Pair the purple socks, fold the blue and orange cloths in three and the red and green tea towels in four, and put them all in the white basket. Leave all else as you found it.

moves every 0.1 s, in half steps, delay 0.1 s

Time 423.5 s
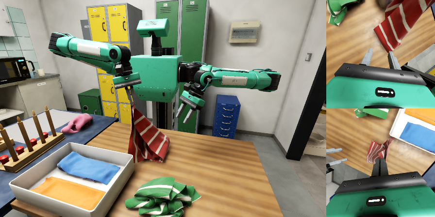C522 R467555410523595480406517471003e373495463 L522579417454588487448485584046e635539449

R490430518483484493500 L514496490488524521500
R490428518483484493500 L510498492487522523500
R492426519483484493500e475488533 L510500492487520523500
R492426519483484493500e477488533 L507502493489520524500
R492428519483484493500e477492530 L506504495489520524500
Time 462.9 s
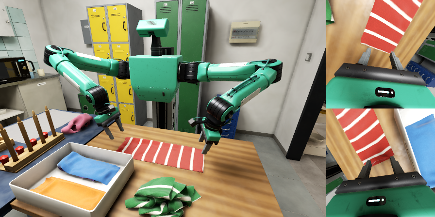C522 R443600417531595498445516418058e358508469 L543603396486596526497474596058e624524435

R533502484512532511500 L473500542487466494500
R533502484511532512500 L472500541487468494500e505506503
R535504485510532510500 L469500537487468494500
R536504486510532510500 L469502537487468494500
R536504486510532510500 L468500536487466494500
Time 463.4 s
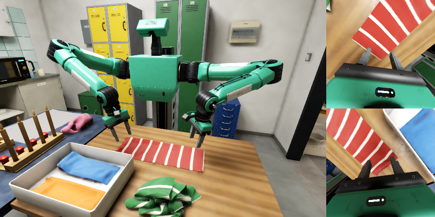C522 R452601413522598500423517439058e372503459 L536603406487599510467486594058e626525437

R536502486509532511500 L466500535487466494500
R539504486508532510500 L465502534491466496500
R539506486504534508500 L462504534493466500500
R540510484502534508500e566490475 L460506533492466502500e465490466
R542512485503534509500e571492474 L457508531492466502500e458490462
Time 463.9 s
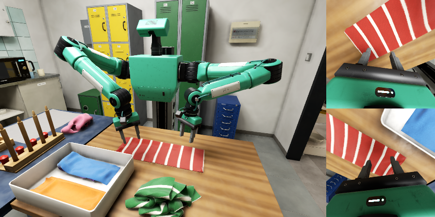C522 R462603408513599503407513467058e388500450 L527604415490599496440497580058e621524432

R546514486503534509500 L455512530493464503500e450494456
R545516485502534508500 L454514529493464503500
R545520485503534507500 L451518529493464503500
R546524486504534508500 L448520530492464502500
R549526485503534509500 L445522530492466502500
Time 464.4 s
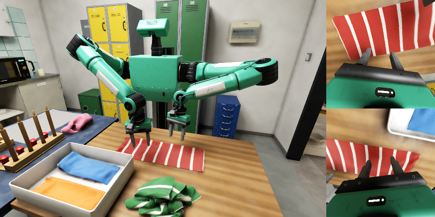C522 R475608403505600503400505501058e411500443 L514609423492599486415501553058e602523416

R549528485502532508500e564534478 L446524529492466504500
R545530487501526506500e542550478 L450528526492472504500
R538532490501520503500e526558479 L455530523495480504500
R527528492499514502500e519550484 L461526517496486502500
R521520495499508502500e512538489 L474518513496490502500
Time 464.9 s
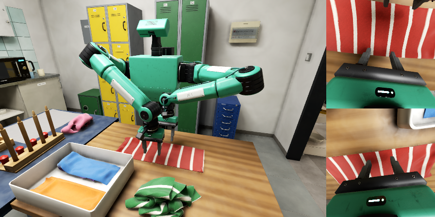C522 R486615399500600504403499524058e421508439 L502616429494597478405502532058e585530407

R511508498500504500500e507524493 L487508508
R503502502e502512497
Re498506499
hold
hold
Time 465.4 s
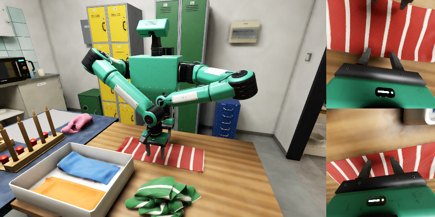C522 R489618399500600504404499528058e423513437 L498618430494597476404501528058e579533405

hold
hold
L499498502
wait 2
R499502502e497512498 L499502502
R499506502e493522495 L499506502
R499510502e489528495 L499512502
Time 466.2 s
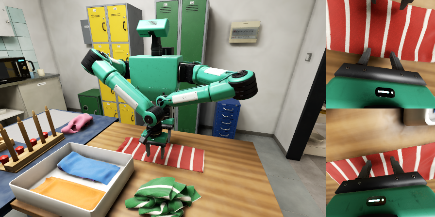C522 R489619398500600504404499528058e422514437 L498619430494597476404501528058e579533405

R499514502e495528494 L499514502
R498516503e496524495 L499516502
R498518503 L499516502
R499516502 L499516502
R499514502 L499514502
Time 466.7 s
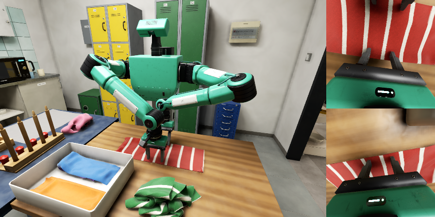C522 R489623399500600504404499528058e421519436 L498623430494597476404501528058e579535404

R499510502 L499508502
R498506503 L499504502
L499506502
hold
hold
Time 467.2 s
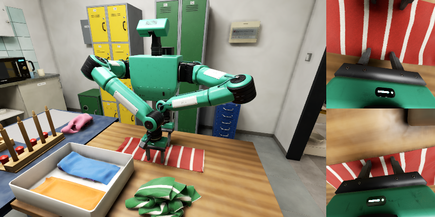C522 R489625398500600504404499528058e421520436 L498624430494597476404501528058e579537404

R498506503 L499506502501500498500
hold
hold
R498506503500500500490 L499506502499500497490
R498506503500500500490 L499506502499500497490
R498506503502500501492 L499506502501500498490
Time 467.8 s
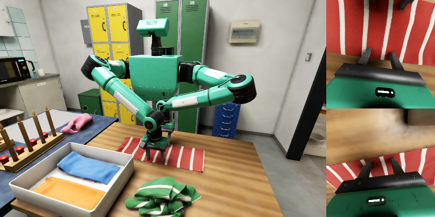C522 R489625398500600504404499528052e421520436 L498624430494597477404500528058e579537404

Le494498498
L500506500499500497494
hold
hold
hold
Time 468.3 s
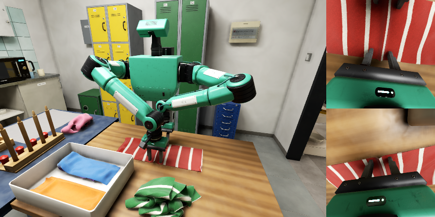C522 R489625398500600504404499528044e421521436 L498624430494597477404500528044e578536404

R498506503500500500490 L502506501498498499490
R498506503500500500490 L502506501498498499490
R498506503502500501494 L502506501499500497496
hold
hold
